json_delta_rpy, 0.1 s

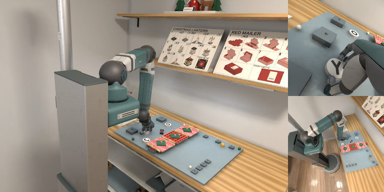R 488 190 892, 1 30 -95, 100 -3 0, 28, tips 16 17 107, 17 76 108, 6 45 63. Base. Camera -484 -718 1582, 68 66 -30, 71 -70 5

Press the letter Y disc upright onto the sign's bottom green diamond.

{"arm": {"grip": 0.13, "thumb": {"thumb_x": -0.3, "thumb_y": -1.8, "thumb_z": 0.7}}}
